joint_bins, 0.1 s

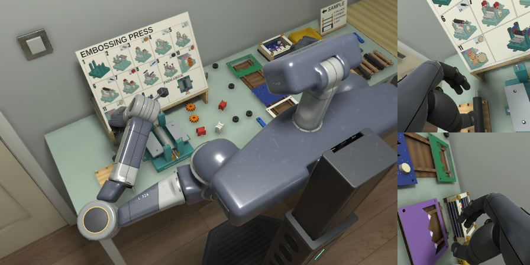R joints 42 33 10 93 35 -91 -82, 491 -496 102, 35 -36 -87, 83 55 11, 33, tips 15 23 124, 23 71 125, 7 71 125, -10 40 66, -22 39 60. L joints 76 85 -71 122 62 -92 60, 432 310 201, 0 0 -100, -94 -35 0, 37, tips 15 -20 124, 24 -72 125, 6 -73 125, -10 -40 66, -21 -39 59. Torso joints 528. Base. Camera -264 470 1124, 50 -30 -81, -52 -86 0

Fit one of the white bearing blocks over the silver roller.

130 136 129 116 125 131 130 87 128 128 128 128 128 128 128 128 128 128 128 128 128 128 128 128 128 128 128 128 128 128 99 128 128 128 128 128 128 128 128 128 128 128 128 128 128 128 128 128 128 128
